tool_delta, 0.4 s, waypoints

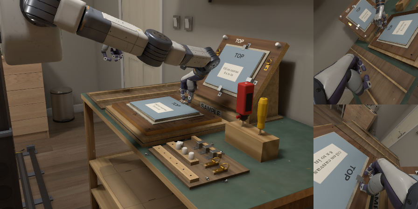R 130 411 1376, -6 100 1, -46 -4 88, 16, tips 15 25 124, 16 69 126, 6 43 73, -10 41 65, -21 39 59. L -215 291 1605, 0 100 0, -100 0 -3, 5, tips 18 -33 106, 18 -61 108, 6 -43 74, -10 -40 66, -22 -39 60. Base. Camera 493, 0 30 95, 100 0 0

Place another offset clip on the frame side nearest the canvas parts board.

R501500481500500500499t500500500i499500500m500500500r500499501l500500500 L500500500500500500501t500500500i500500500m500499500r500500500l500500500 B500500500
